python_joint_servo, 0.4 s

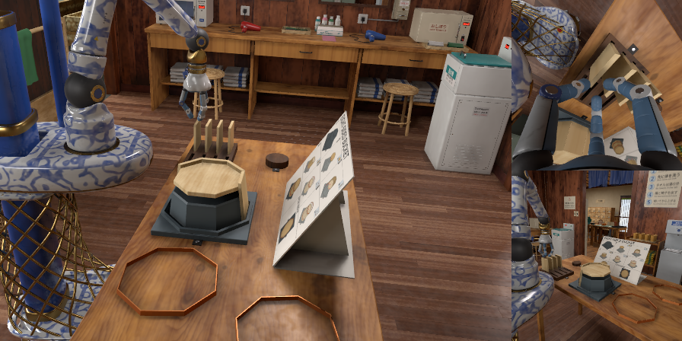R joints -54 14 -24 123 8 45 26, 364 189 151, -1 -1 -100, 100 -2 -1, 24, tips 0 -20 146, 17 10 147, -17 10 146. Torso joints 507. Base. Camera 451 -1262 684, 8 89 -45, 100 -6 5
arm.servo_j([-0.944, 0.237, -0.427, 2.148, 0.133, 0.791, 0.450])
arm.gripper.move(0.024)
arm.move_thumb(0.000, -0.020, 0.146)
arm.move_index(0.017, 0.010, 0.147)
arm.move_middle(-0.017, 0.010, 0.146)
torso.move(0.507)
base.move(0.000, 0.000, 0.000)

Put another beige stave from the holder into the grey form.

arm.servo_j([-0.980, 0.266, -0.427, 2.130, 0.160, 0.770, 0.606])
arm.move_middle(-0.018, 0.010, 0.146)
